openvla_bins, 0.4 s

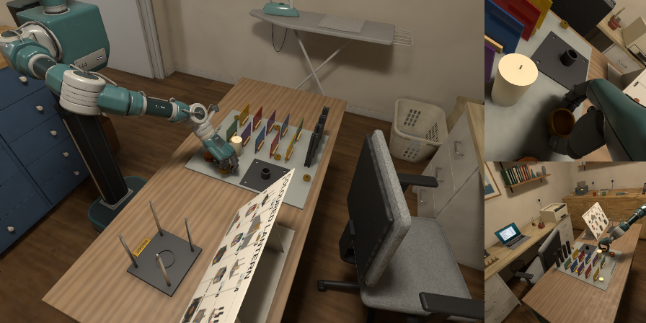R -64 15 1041, -2 71 70, 88 35 -32, 45, tips 15 16 124, 23 76 125, 6 77 125, -10 40 66, -22 39 60. Base. Camera 769, 2 -71 -70

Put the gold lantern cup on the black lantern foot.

128 128 128 128 128 128 68 129 144 124 128 121 127 128 121 126 128 128 125 128 128 126 128 128 128
